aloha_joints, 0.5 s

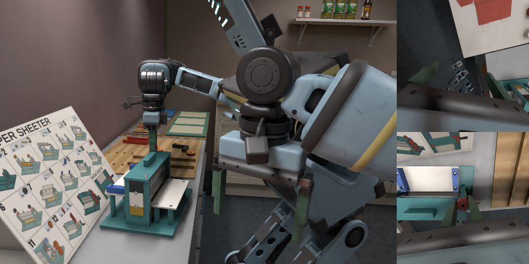R joints 137 35 -97 115 -76 86 90, 433 -121 172, 0 0 -100, -18 -98 0, 27. L joints 148 89 -91 127 -72 112 -93, 329 418 240, 0 0 -100, 70 -71 -1, 110. Torso joints 377. Base. Camera 506 747 471, -24 -93 -27, -97 24 3
[2.582, 1.555, -1.581, 2.223, -1.250, 1.956, -1.629, 1.00, 2.384, 0.606, -1.696, 2.014, -1.325, 1.510, 1.569, 0.24, 0.377, 0.000, 0.000, 0.000]

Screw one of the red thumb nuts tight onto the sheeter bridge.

[2.582, 1.556, -1.581, 2.223, -1.251, 1.956, -1.631, 1.00, 2.384, 0.606, -1.696, 2.014, -1.324, 1.506, 1.581, 0.17, 0.377, 0.000, 0.000, 0.000]
